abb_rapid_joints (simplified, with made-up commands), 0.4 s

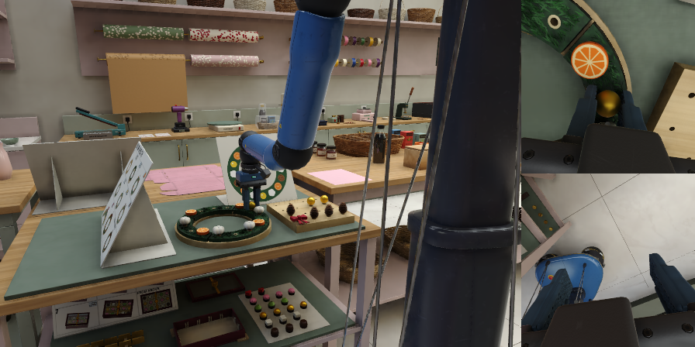R joints 23 29 84 0 -113 -23, 551 -416 211, 0 0 -100, 0 -100 0, 94. L joints 16 15 78 0 -92 3, 509 339 60, 1 0 -100, 33 -95 0, 28. Torso joints 831. Base. Camera -683 404 466, 97 -8 -24, -9 -100 -1
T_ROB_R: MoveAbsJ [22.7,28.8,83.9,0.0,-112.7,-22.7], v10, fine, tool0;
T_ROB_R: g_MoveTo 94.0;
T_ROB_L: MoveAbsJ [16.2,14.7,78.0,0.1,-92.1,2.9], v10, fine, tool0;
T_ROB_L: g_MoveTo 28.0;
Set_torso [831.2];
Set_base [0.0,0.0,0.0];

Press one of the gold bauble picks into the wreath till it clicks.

T_ROB_R: MoveAbsJ [23.0,28.6,84.6,0.1,-113.1,-22.9], v20, fine, tool0;
T_ROB_L: MoveAbsJ [16.1,13.8,81.1,0.2,-94.7,2.9], v40, fine, tool0;
T_ROB_L: g_MoveTo 0.0;
Set_base [0.4,0.1,0.0];
